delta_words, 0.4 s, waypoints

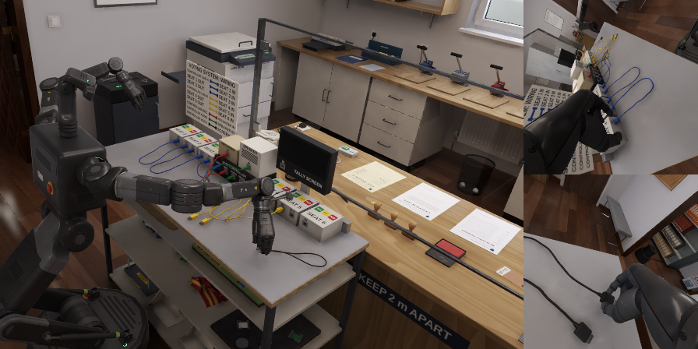R 105 1024 1278, -1 100 0, 17 0 -99, 7, tips 16 31 124, 17 61 126, 7 45 63, -10 43 56, -22 42 51. L -530 867 2099, 25 94 23, -67 0 74, 20, tips 15 -22 125, 15 -71 126, 6 -43 74, -10 -40 66, -21 -39 59. Base. Camera 1941, 4 49 87, 100 -9 0

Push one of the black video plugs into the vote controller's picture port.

R left 1 down 2 near 9 ccw 17 close 7t502518494i502483494m500500500r500500500l501500500 L right 0 open 1t500500500i500501500m500500500r500500500l501500499 B500500500
